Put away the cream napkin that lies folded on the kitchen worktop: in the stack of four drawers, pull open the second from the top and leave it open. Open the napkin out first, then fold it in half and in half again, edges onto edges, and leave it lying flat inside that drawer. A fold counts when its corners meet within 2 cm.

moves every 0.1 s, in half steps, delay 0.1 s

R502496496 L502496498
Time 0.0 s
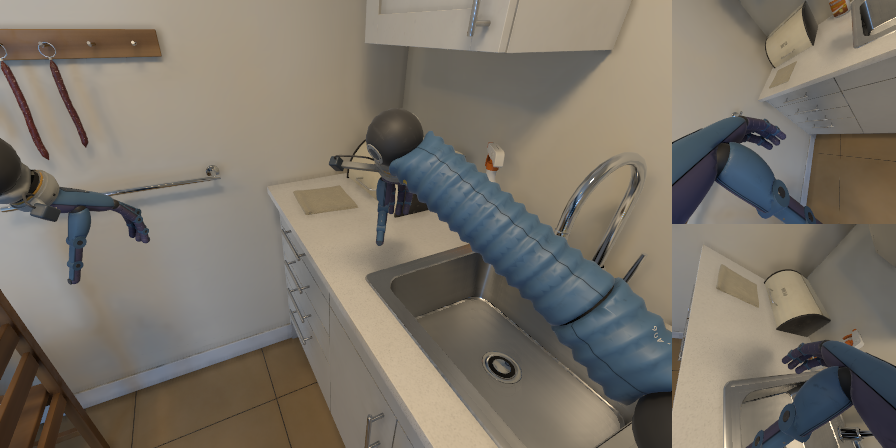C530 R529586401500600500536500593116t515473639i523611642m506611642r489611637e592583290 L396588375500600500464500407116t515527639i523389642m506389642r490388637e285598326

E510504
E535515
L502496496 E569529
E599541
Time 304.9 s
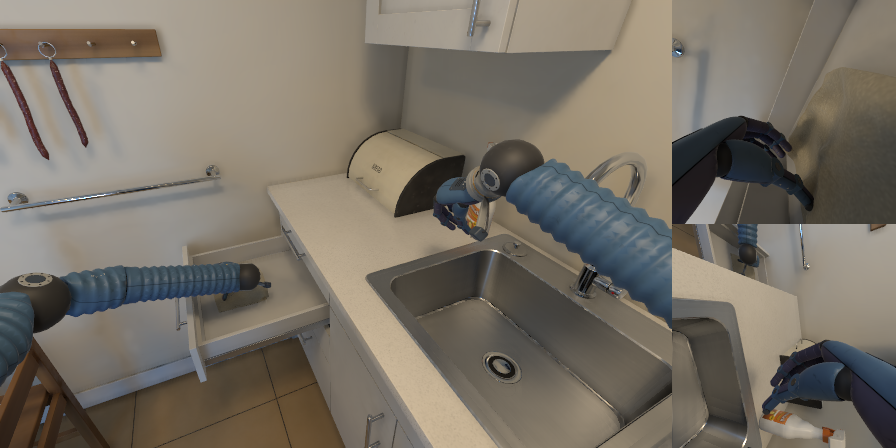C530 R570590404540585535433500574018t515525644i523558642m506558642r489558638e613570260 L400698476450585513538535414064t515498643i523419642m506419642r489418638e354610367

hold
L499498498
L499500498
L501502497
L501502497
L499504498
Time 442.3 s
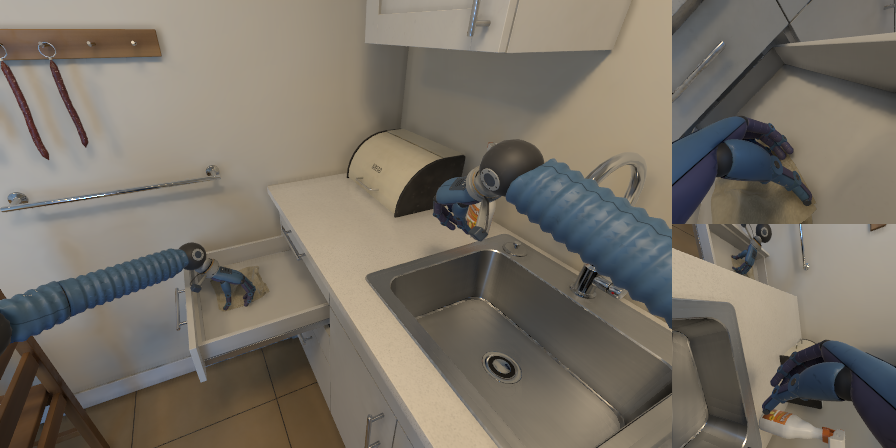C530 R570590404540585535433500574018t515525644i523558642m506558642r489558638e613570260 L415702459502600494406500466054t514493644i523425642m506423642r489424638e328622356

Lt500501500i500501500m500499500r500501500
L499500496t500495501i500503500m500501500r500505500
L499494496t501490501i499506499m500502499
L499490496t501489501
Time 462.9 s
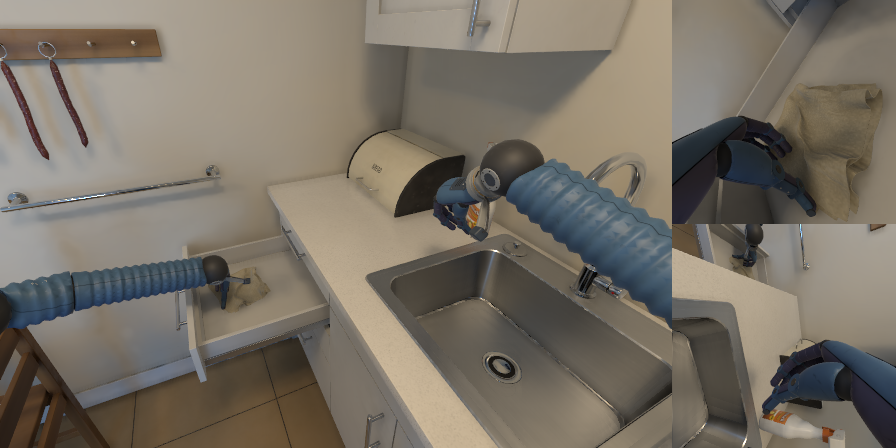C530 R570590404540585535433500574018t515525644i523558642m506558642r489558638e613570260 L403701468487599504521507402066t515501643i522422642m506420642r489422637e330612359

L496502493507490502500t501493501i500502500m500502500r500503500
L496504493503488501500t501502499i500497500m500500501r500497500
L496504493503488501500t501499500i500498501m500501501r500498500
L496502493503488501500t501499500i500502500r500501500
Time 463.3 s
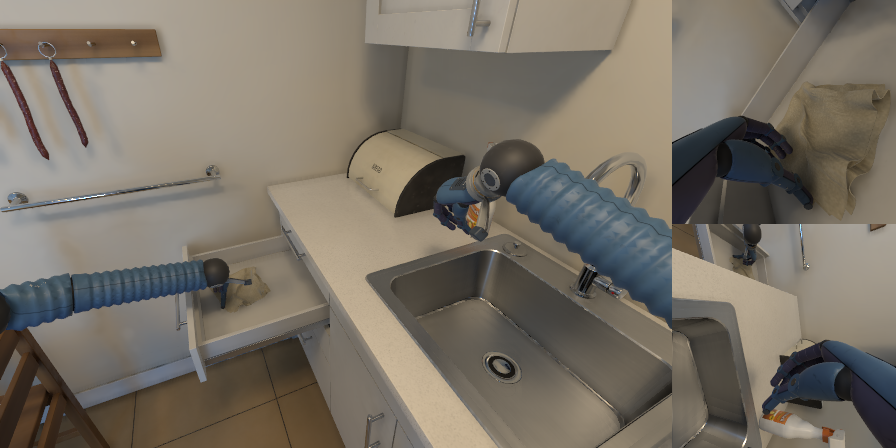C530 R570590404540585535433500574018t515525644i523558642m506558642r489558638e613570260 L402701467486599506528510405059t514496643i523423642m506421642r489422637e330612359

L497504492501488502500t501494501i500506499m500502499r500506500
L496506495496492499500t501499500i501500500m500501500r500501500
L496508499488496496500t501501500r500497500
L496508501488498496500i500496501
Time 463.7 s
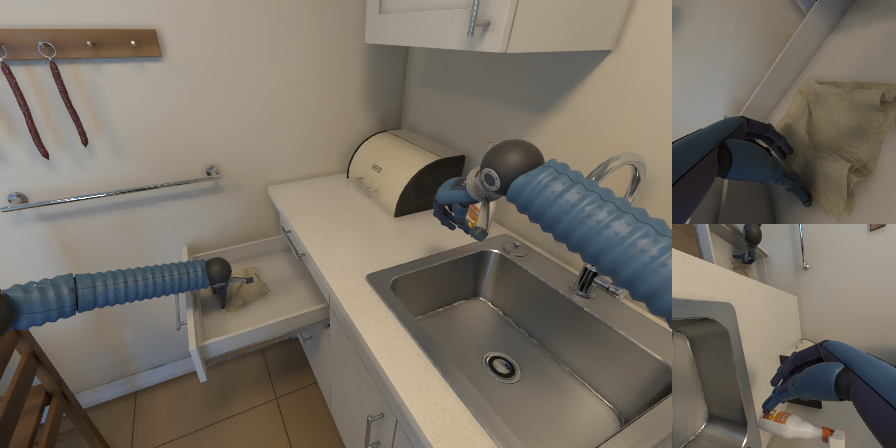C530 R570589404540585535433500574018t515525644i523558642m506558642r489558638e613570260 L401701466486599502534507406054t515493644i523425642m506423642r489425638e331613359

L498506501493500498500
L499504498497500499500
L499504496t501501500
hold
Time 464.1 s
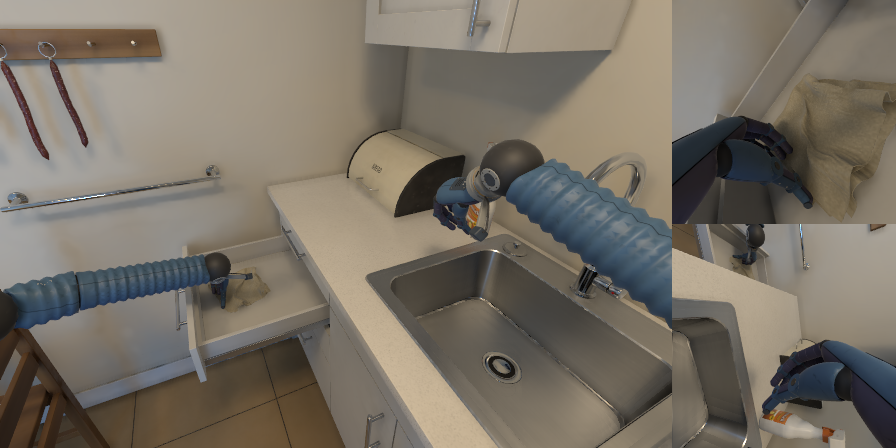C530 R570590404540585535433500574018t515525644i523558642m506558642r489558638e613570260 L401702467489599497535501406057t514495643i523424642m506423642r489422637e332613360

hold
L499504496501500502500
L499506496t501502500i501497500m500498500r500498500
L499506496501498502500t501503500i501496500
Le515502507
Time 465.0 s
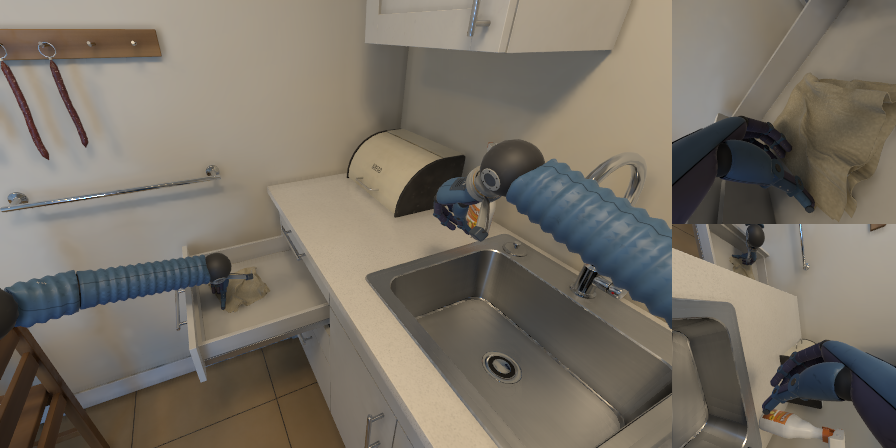C530 R570590404540585535433500574018t515525644i523558642m506558642r489558638e613570260 L401702467488599498536502407065t514499643i523419642m506419642r489419637e333612360

L497506497500498500500t502506499i500493500m500496500r500496500
L499504496500498500500t502505499
L499504496m500498500
L497504499501498502500t500501499i500498500m500501500r500501500
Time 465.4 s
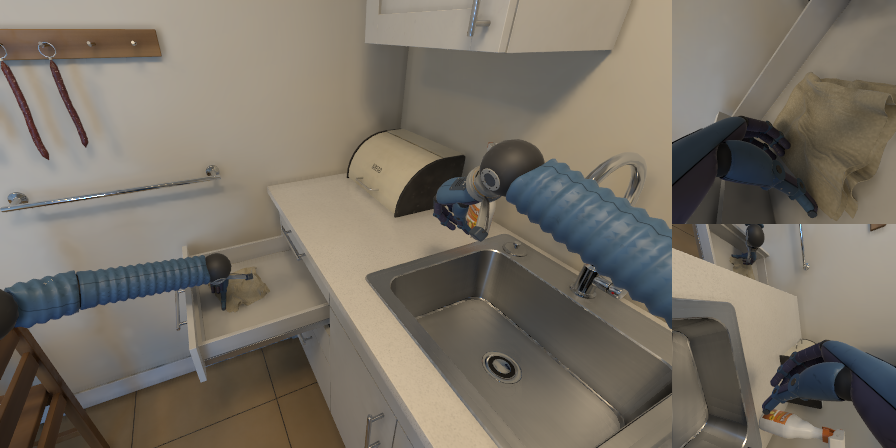C530 R570590404540585535433500574018t515525644i523558642m506558642r489558638e613570260 L401702467488599498537502407075t516505642i523413642m506416642r489415637e333612360

Lt499495501i500503500r500505500
Lt499490502i500505500m500503499
Lt500489503i500507500m500503499r500504500
Lt500490502m500504499r500503500
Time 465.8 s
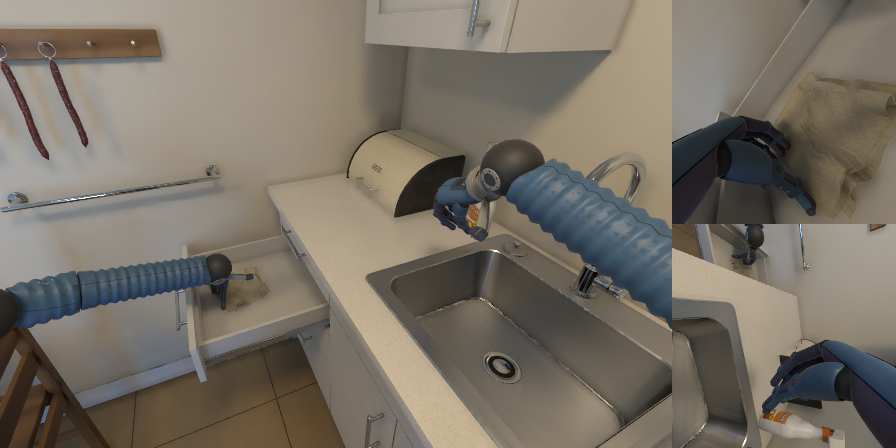C530 R570589404540585535433500574018t515525644i523558642m506558642r489558638e613570260 L401702467488599498537503407069t515501643i523416642m506418642r489419637e333612360

L499504496t501494501m500503500r500504500
Lt501496501r500504500
Lt501497501i500503501m500502501r500504500
Lr500503500
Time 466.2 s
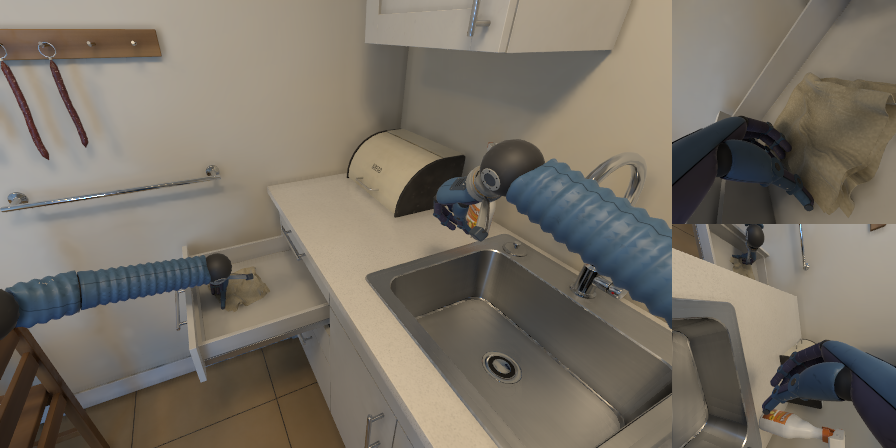C530 R570589404540585535433500574018t515525644i523558642m506558642r489558638e613570260 L401702467488599498538503407062t514497643i523419642m506421641r489424638e333612360

Lt501498500i500501500
L499500498i500501500m500501500
L499494498t501499500
L499488498t500501500i500499500m500498500r500497500
L497482497t500501500i501500500r500496500
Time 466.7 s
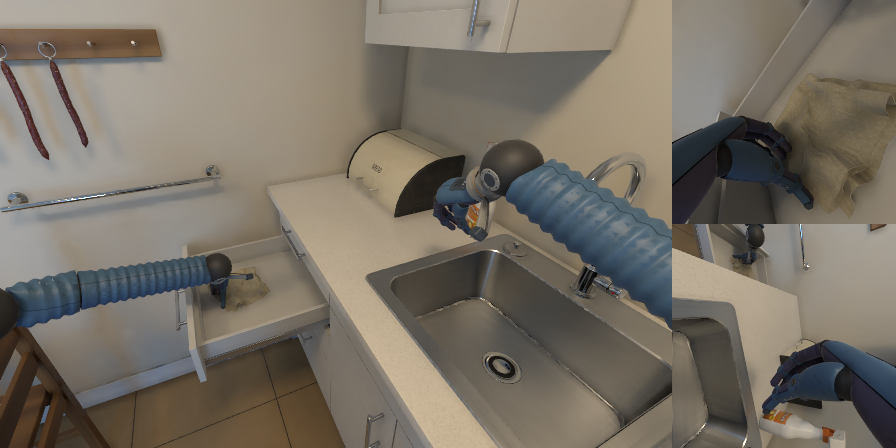C530 R570590404540585535433500574018t515525644i523558642m506558642r489558638e613570260 L401702467488599498538503407059t515496643i523421642m506423642r489426638e333612360

L497480497500498500500t500505499i500496500m500494500r500490500
L495480498499496503500t500508498i500493500m500491500r500488500
L496488499498490505500t500510498i500490500m500489500r500488500
L494494502494486508500t500511501i500489500m500489500r500489500
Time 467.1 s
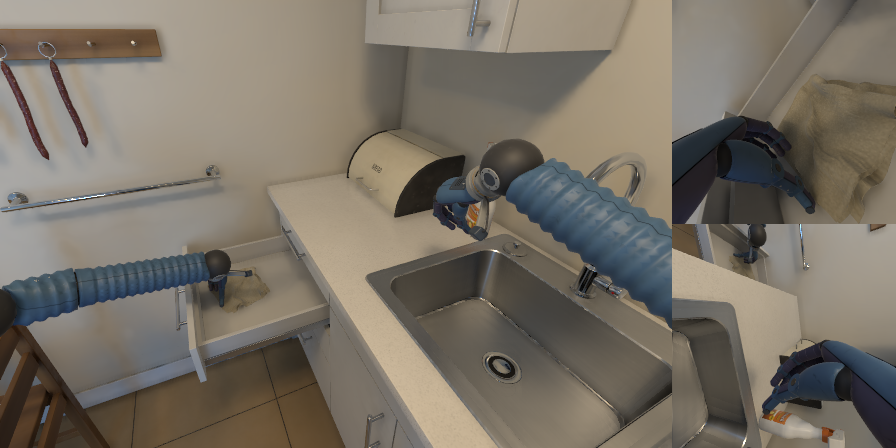C530 R570589404540585535433500574018t515525644i523558642m506558642r489558638e613570260 L400699467487599497540502408072t515502642i523415642m506415642r489414638e332611360

L493498504495484510500t500509500i500491500m500492500r500492500
L491496505496484512500t501502501r500495500
L491496503495484510500t500505498i500498500
L492496503495484510500
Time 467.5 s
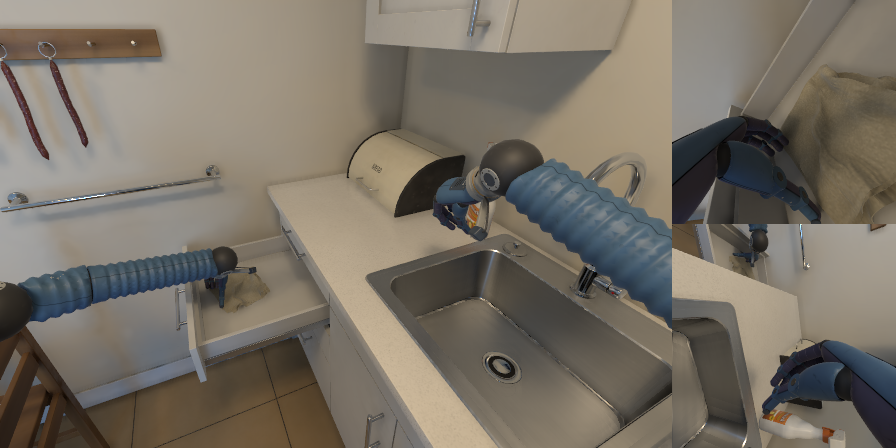C530 R570590405540585535433500574018t515525644i523558642m506558642r489558638e613570260 L398699468481598491550502413091t515510643i523404642m506405642r489404638e338611362

L492496503495484510500
L495498504495484510500e553504518
L493498504497486510500t500500498
L496496501498492507500
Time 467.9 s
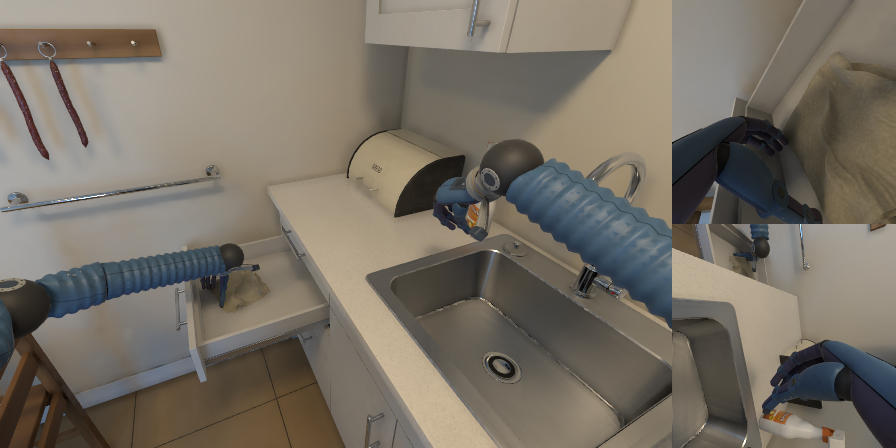C530 R570589404540585535433500574018t515525644i523558642m506558642r489558638e613570260 L396699468475596485560503420095t515514642i523404642m506405642r489404638e345612365

L496494499499496503500
hold
hold
hold
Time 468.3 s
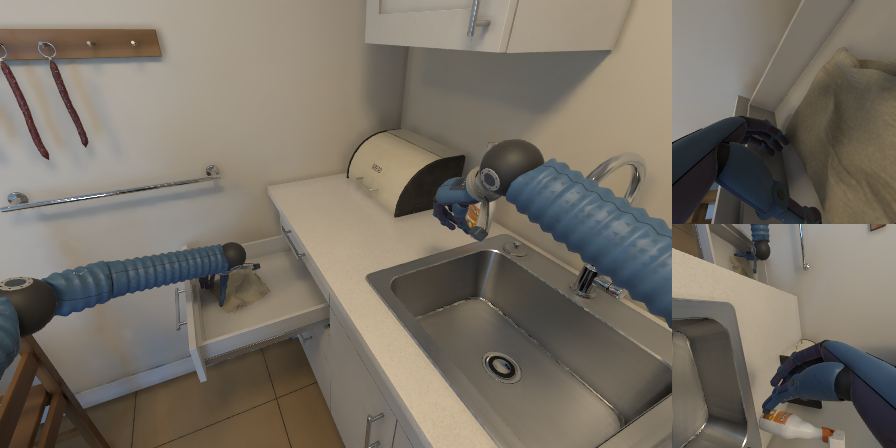C530 R570589404540585535433500574018t515525644i523558642m506558642r489558638e613570260 L395699469474595483562503422093t515513641i523404642m506405642r489404638e348612366

hold
hold
L501498497
L499498498
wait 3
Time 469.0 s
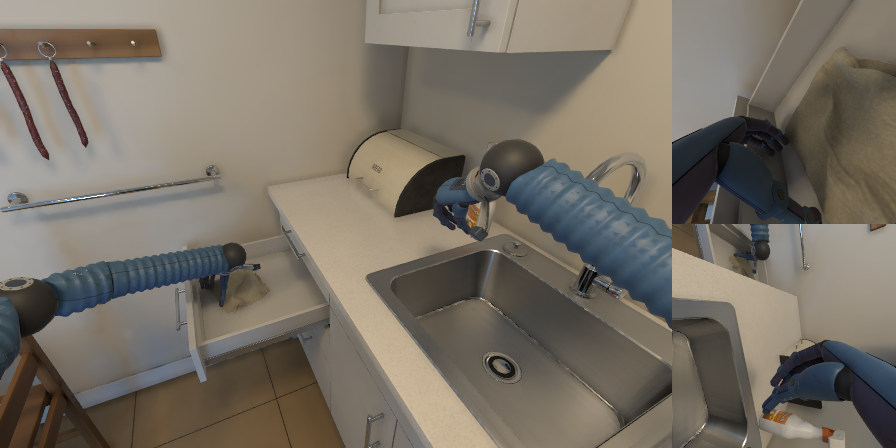C530 R570590404540585535433500574018t515525644i523558642m506558642r489558638e613570260 L395699469474595483562503421093t515513641i523404642m506405642r489404638e348612366

L499498496501504502500
L496500495501508502500
L494502494503510501500
L494502494503510501500
L496504495
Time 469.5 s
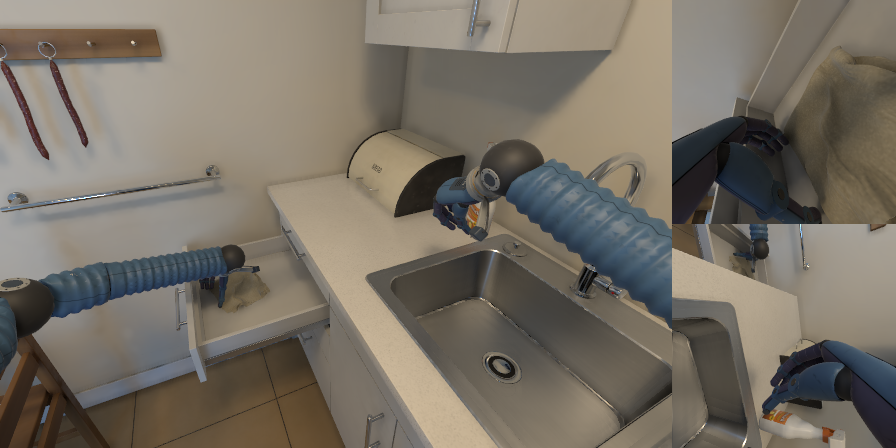C530 R570590404540585535433500574018t515525644i523558642m506558642r489558638e613570260 L394700468472595485558504419093t515513641i523404642m506405642r489404638e346612365

L499502498503500501500
L502500499503492501500
L504498501501488502500
L504498501498486501500
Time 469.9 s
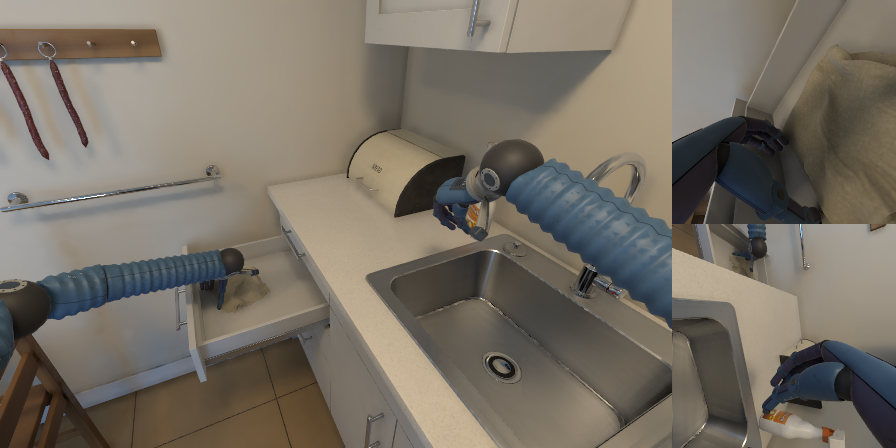C530 R570590404540585535433500574018t515525644i523558642m506558642r489558638e613570260 L394701468472595487558506419093t515513641i523404642m506405642r489404638e346612365

L504496501497486499500
L504496501497488497500
L504498501497492497500
hold
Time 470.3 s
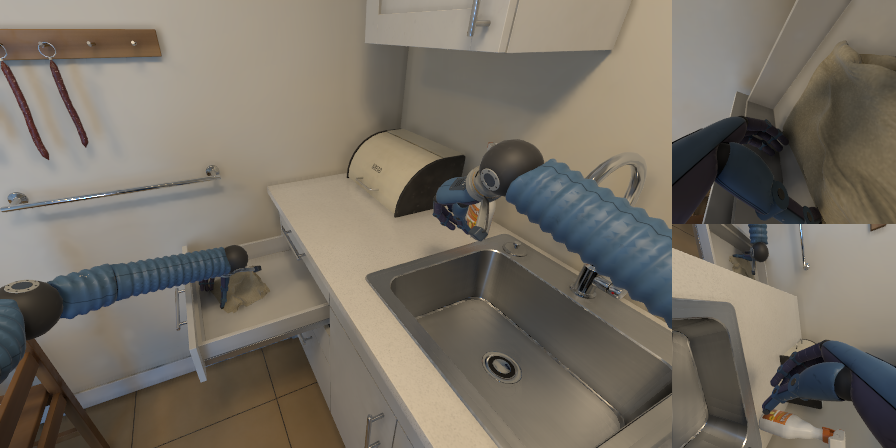C530 R570590404540585535433500574018t515525644i523558642m506558642r489558638e613570260 L395701469474595482565504424093t515513641i523404642m506405642r489404638e350614366

L501496497500498500500
hold
hold
L500496500
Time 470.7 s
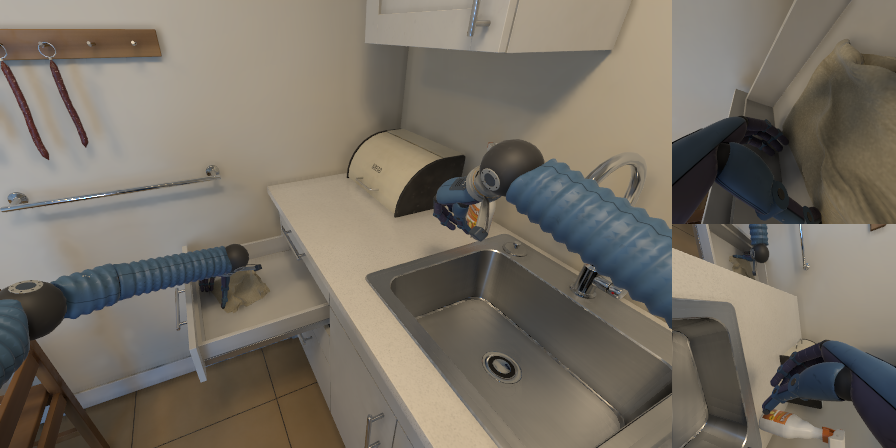C530 R570590404540585535433500574018t515525644i523558642m506558642r489558638e613570260 L395702469475595481567503426093t515513641i523404642m506405642r489404638e351614366

L500500500
L500502500
L502502499
L502504499
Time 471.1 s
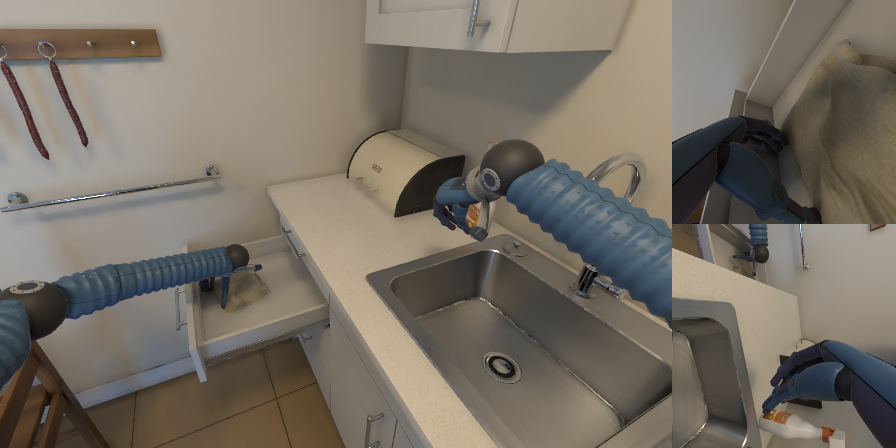C530 R570589404540585535433500574018t515525644i523558642m506558642r489558638e613570260 L395702469475595481567503426093t515513641i523404642m506405642r489404638e352614366

hold
L499502498
hold
Lt502499501
Li502500501
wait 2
L499500496t502499500
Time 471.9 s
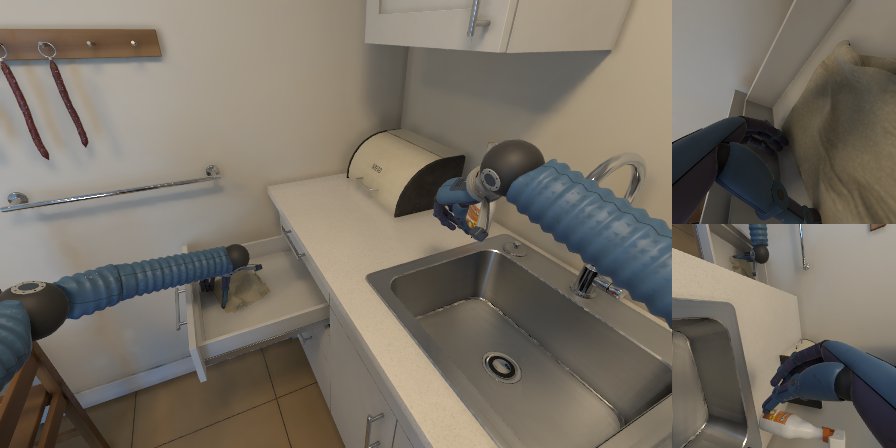C530 R570590404540585535433500574018t515525644i523558642m506558642r489558638e613570260 L396702469475595481567504426093t514513641i522405642m506405642r489404638e352615366

L499498496
L497496499t502499500i502499500
L498496501
L497496503
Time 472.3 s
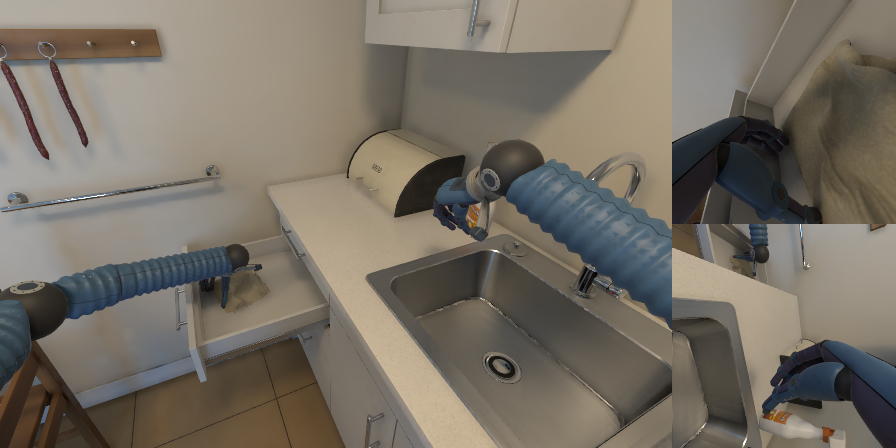C530 R570590404540585535433500574018t515525644i523558642m506558642r489558638e613570260 L395702469475595481567503426093t516513641i524404643m506405642r489404638e352615366

L499496504
Li499500500
hold
L499498498
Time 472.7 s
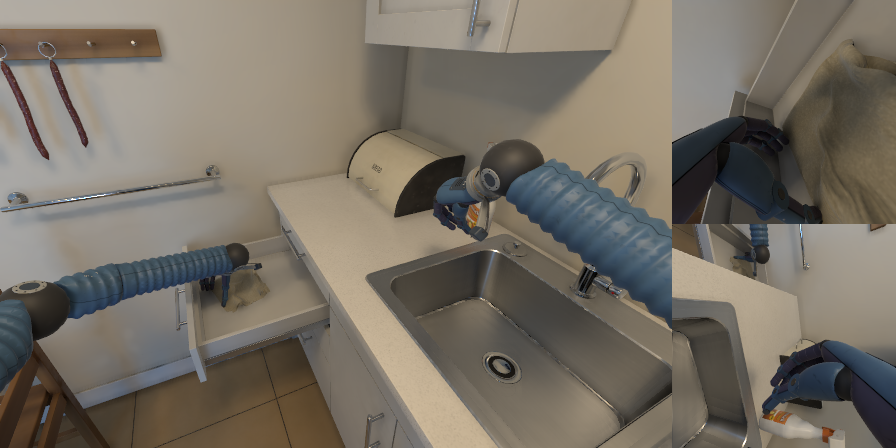C530 R570590404540585535433500574018t515525644i523558642m506558642r489558638e613570260 L395702470475595481567503426093t516512641i524404642m506405642r489404638e352615366

Lt499500500
Li500501499
L499498496
L501500496
L501502496t500501500
hold
L499502498i499500501
hold
Li500501501
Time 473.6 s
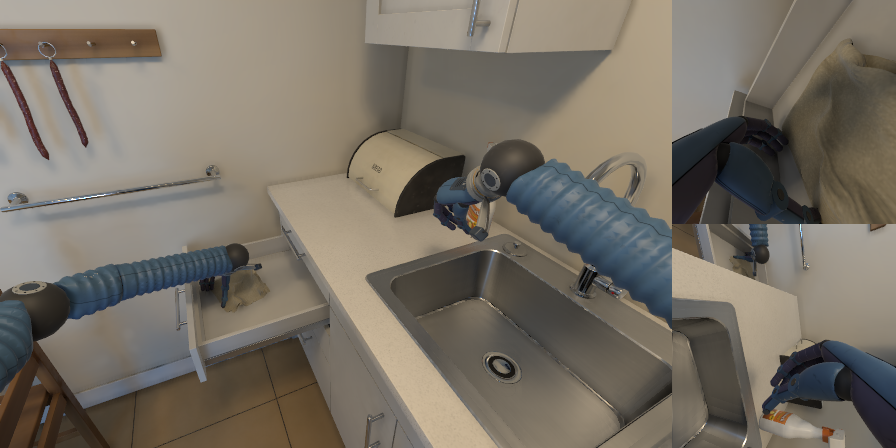C530 R570589404540585535433500574018t515525644i523558642m506558642r489558638e613570260 L395702470475595481567503426094t514513641i523404642m506405642r489404638e352615366

hold
Lt502500500
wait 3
Lt502502500i501499501m500498500r500498500
hold
L497502499500502500500t502502500i501498501m500498500
L496504501t502503500i501496500m500497500r500498500
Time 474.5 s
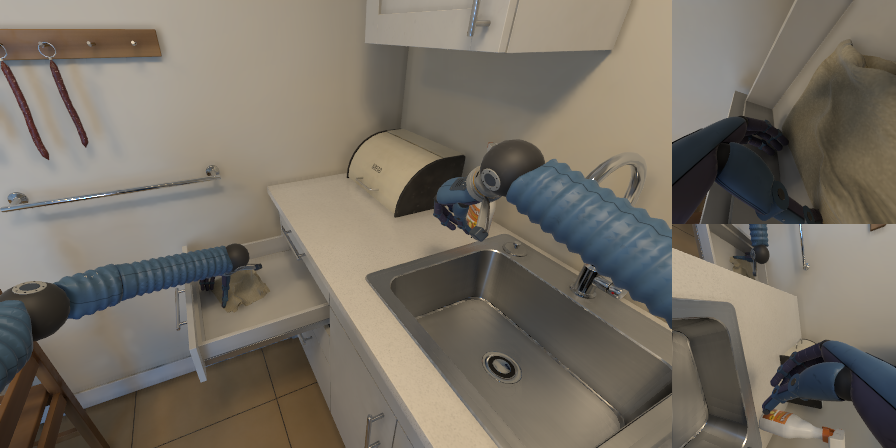C530 R570590404540585535433500574018t515525644i523558642m506558642r489558638e613570260 L395702470475595482567504426096t515515641i522404643m506403642r489402638e352615366

L496504501
L496504501500502500500t501504500i501494500m500497500r500496500
L496504501
Li502494499
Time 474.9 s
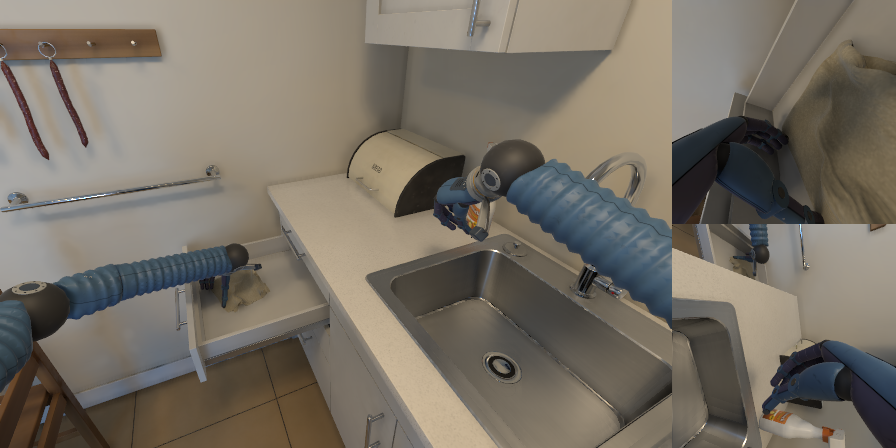C530 R570590404540585535433500574018t515525644i523558642m506558642r489558638e613570260 L395702471474595482566504425102t515518641i523401643m506400642r489399638e352615366

Li502495499
Li502495499
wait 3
L499498496t501501499i500498500
L499492496i500499500
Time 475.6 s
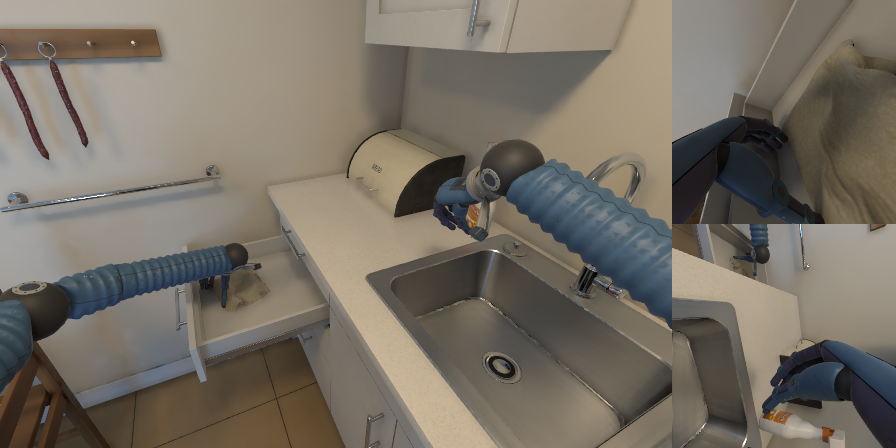C530 R570590404540585535433500574018t515525644i523558642m506558642r489558638e613570260 L395702471475595482566503425105t515519641i524397642m506399642r489398638e352615366

L499486498
L499480498t500498500i500501500m500501500r500501500
L501472497t499496501i499501500r500503500
L502466499t499492502i499504501m500502500r500506500
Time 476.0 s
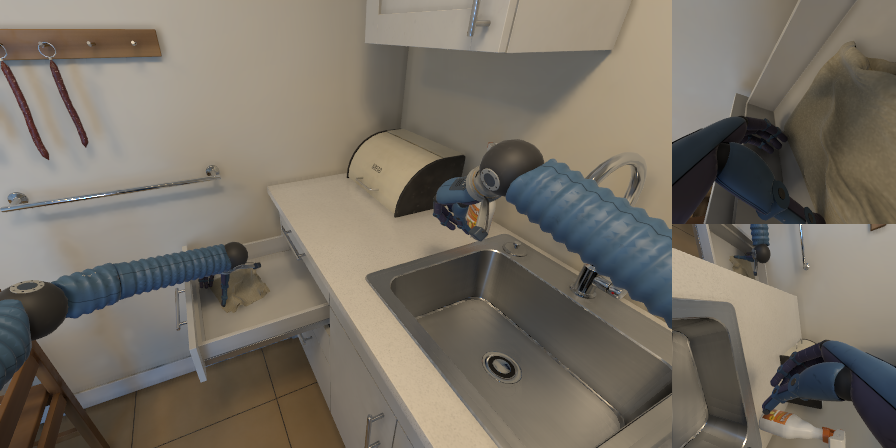C530 R570590404540585535433500574018t515525644i523558642m506558642r489558638e613570260 L394700471474595482566503425106t516519641i524397642m506399642r489398638e351614366

L506464498502504499500t499497500i500502500r500501500
L509466497501512497500t500497502i500504500m500504500r500502500
L517474494502520495500t500497501i500506500m500507500r500504500
L525484492502528493500t500491500i500509500m500510500r500508500e482490496
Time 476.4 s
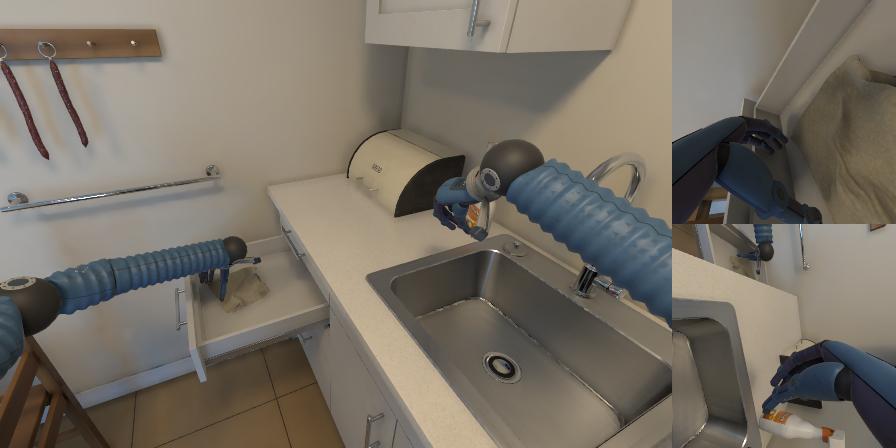C530 R570590404540585535433500574018t515525644i523558642m506558642r489558638e613570260 L396694471474595484563504422097t515513642i523400642m506402642r489402638e349611366

L528490490503534490500t500494498i500510500m500505500r500505500
L528490490503536490500t500498498i500504500m500505500r500505500
L528492490503534490500i500504500
L528494490503534490500i500502500r500503500
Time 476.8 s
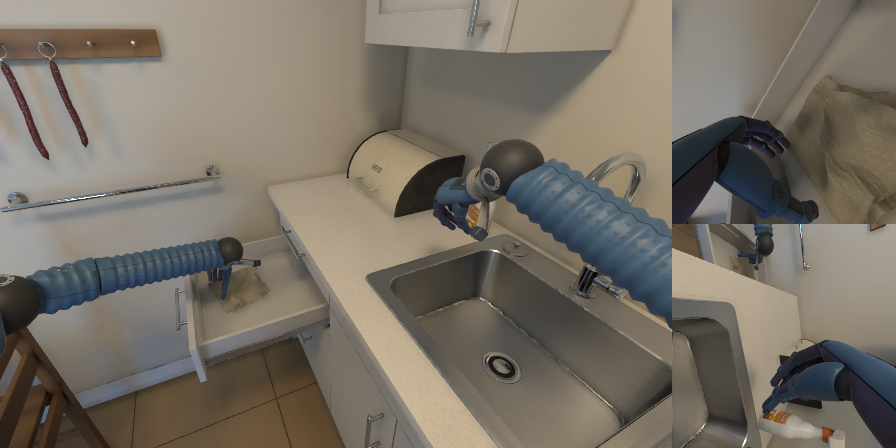C530 R570589404540585535433500574018t515525644i523558642m506558642r489558638e613570260 L401692470477597491543502410082t515508644i523411642m506411642r489409638e341609364

L528494490503536490500t500496499
L526494491503536490500t500495501i500502500m500502500r500502500
L525494492502536489500t500493501i500505500m500505500r500505500e478498491
L522494490501534489500t500491502i500508500m500508500r500509500
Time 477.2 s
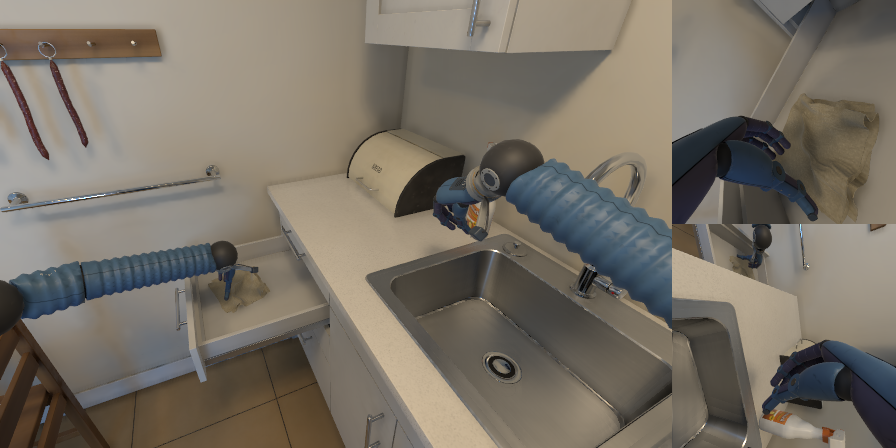C530 R570590404540585535433500574018t515525644i523558642m506558642r489558638e613570260 L408692469482598499519502402078t515506642i523413642m506413642r489412638e335609361

L520494489499534490500t500490502i500505500m500505500r500510500
L519498487499536490500t500495501i500505500m500505500r500505500
L517500488499536490500t500497500i500505500m500504500r500503500
L518500490497534491500i500502500m500501500
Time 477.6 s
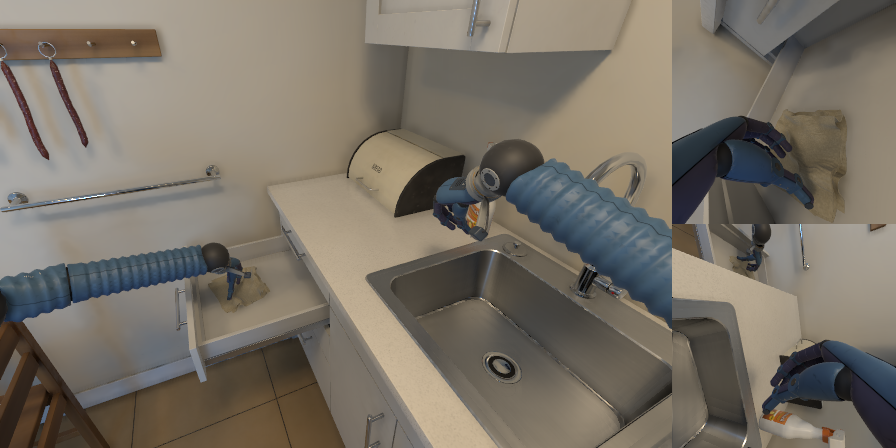C530 R570589404540585535433500574018t515525644i523558642m506558642r489558638e613570260 L412692467489599502493502400060t515495644i523420642m506420642r489422638e329609359

L517500488494534489500t500494501i500504499m500502499
L515500488494536489500t500499500i500501500m500501500e494504496
L515502488497536491500t500497501i500503500m500502500e497504497
L517502488497534491500t500502499i500499500e502506499
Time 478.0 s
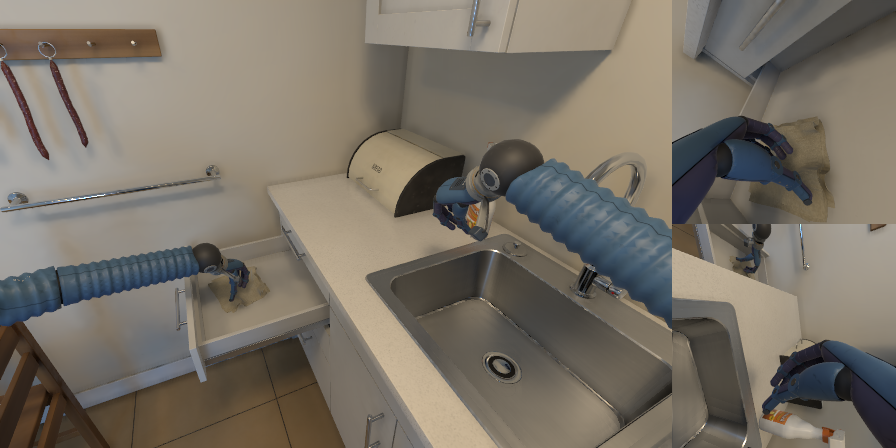C530 R570590404540585535433500574018t515525644i523558642m506558642r489558638e613570260 L416693465496600501467500406052t515492644i523425642m506424642r489423638e325609357

L516502486497534491500
L515500488497534491500i500499500
L514500491497534491500
L514498491497530491500t500501500
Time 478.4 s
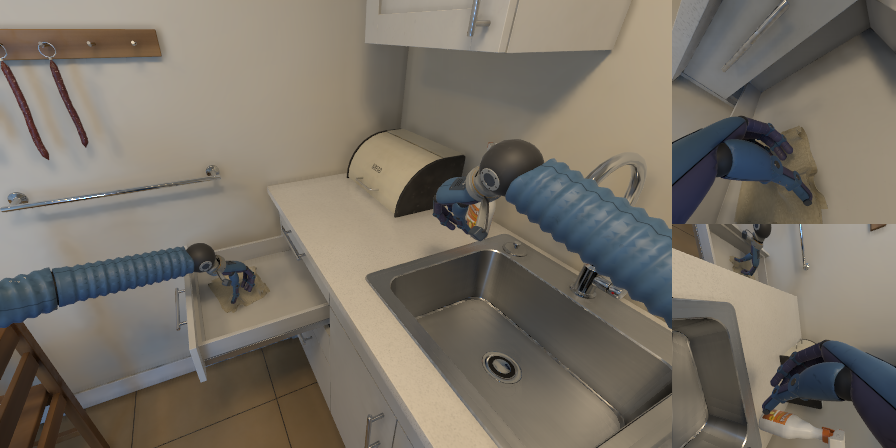C530 R570589404540585535433500574018t515525644i523558642m506558642r489558638e613570260 L420694463503600499444501417053t515492644i523424642m506424642r489423638e324610356

L512498492498522494500
L506498494499514496500
hold
hold
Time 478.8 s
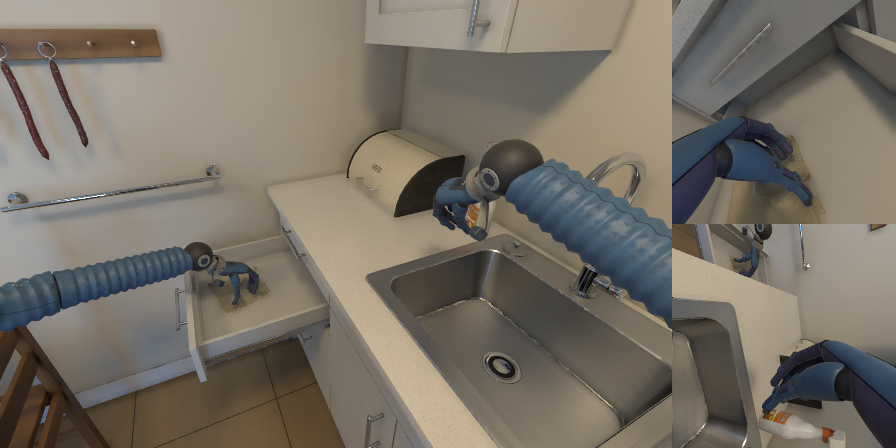C530 R570590404540585535433500574018t515525644i523558642m506558642r489558638e613570260 L422694462507600496431502427054t515493644i523424642m506424642r489423638e325613356

hold
L499500496498496501500
L494504496498492501500
L490506495500488500500
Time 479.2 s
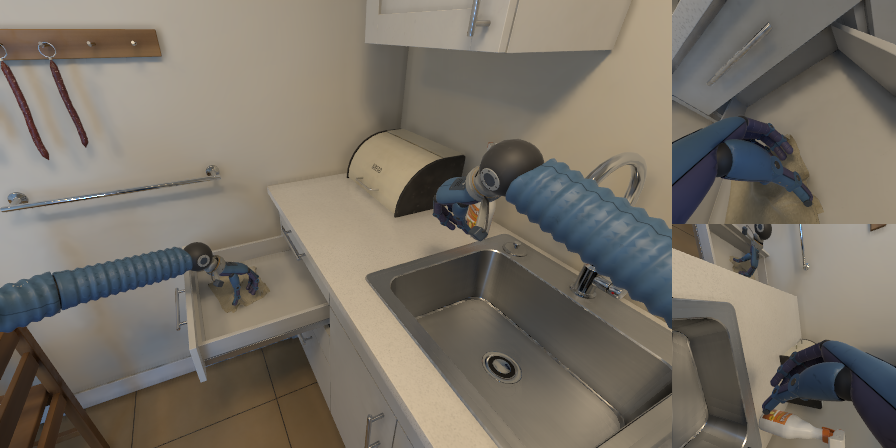C530 R570589404540585535433500574018t515525644i523558642m506558642r489558638e613570260 L422695461507600495432502427054t515493644i523424642m506424642r489423638e325614356

L490506495500486500500
L494508496e508500506
L497510497500496500500
L497510499
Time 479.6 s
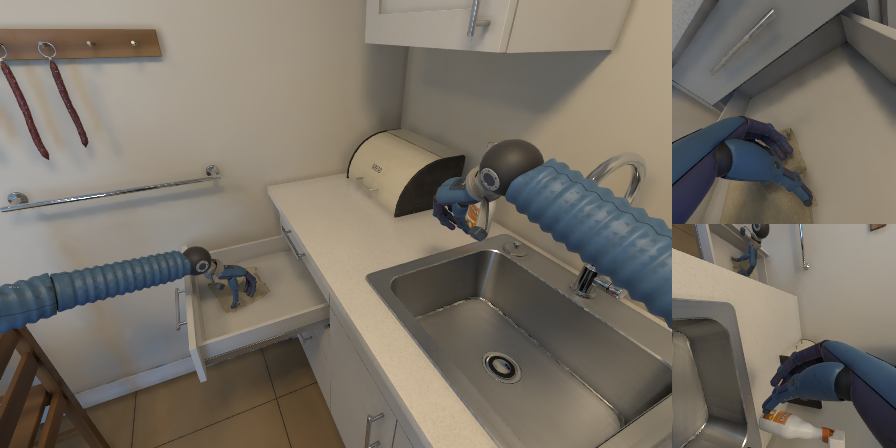C530 R570589404540585535433500574018t515525644i523558642m506558642r489558638e613570260 L420698461508600496437501422054t515493644i523424642m506424642r489423638e324613355

L499510498
hold
L501498497
hold
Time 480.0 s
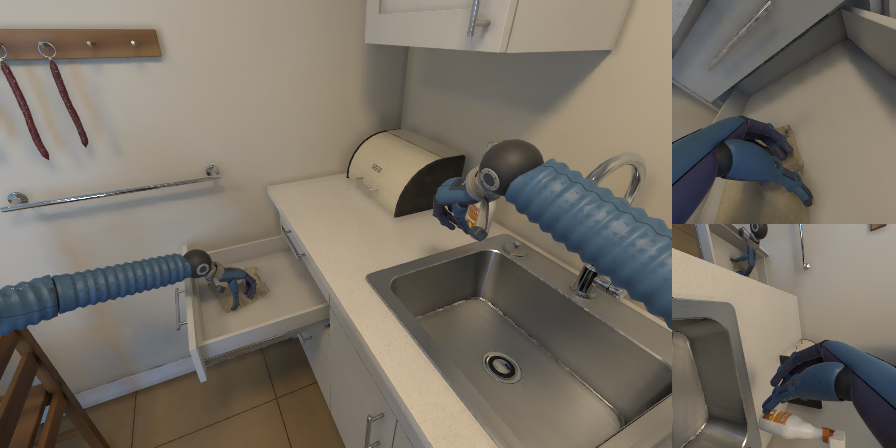C530 R570589404540585535433500574018t515525644i523558642m506558642r489558638e613570260 L420700461508600496438502422054t515493644i523424642m506424642r489423638e324614355

hold
L501498497
L500498500
L501498502
hold
L501498497
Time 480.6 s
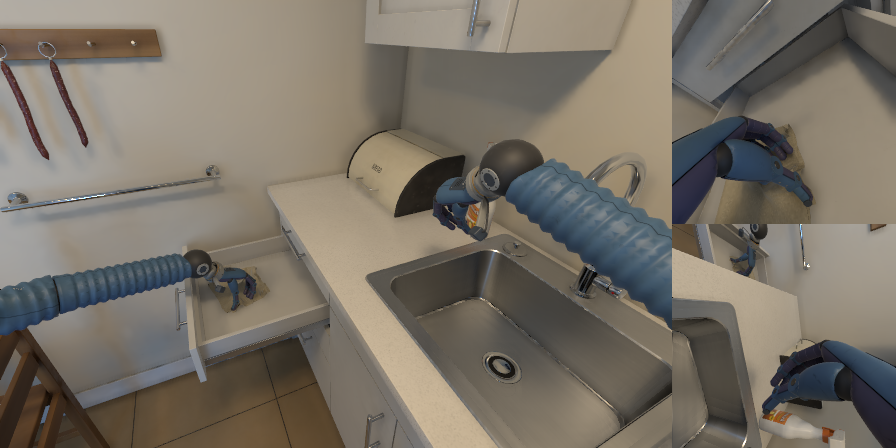C530 R570590404540585535433500574018t515525644i523558642m506558642r489558638e613570260 L420700461508600496438501422054t515493644i523424642m506424642r489423638e324614355

L501500497
L501502497
L501502497
hold
